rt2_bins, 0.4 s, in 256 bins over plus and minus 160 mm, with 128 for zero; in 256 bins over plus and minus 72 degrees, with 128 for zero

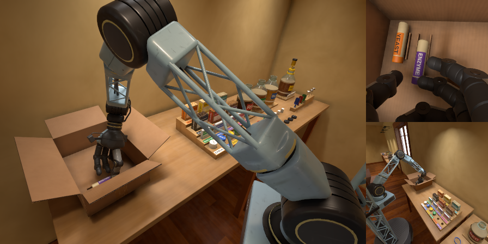R 721 -69 46, -6 47 -88, 92 -31 -23, 25, tips 0 -54 176, 30 8 177, 0 -5 166, -30 -25 119. Base. Camera 231 338 667, 32 -78 -54, -91 -40 5

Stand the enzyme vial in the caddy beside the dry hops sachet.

0 130 130 113 128 128 127 213 128 128 128 128 128 128 128 128 128 128 128 128 128 128 128
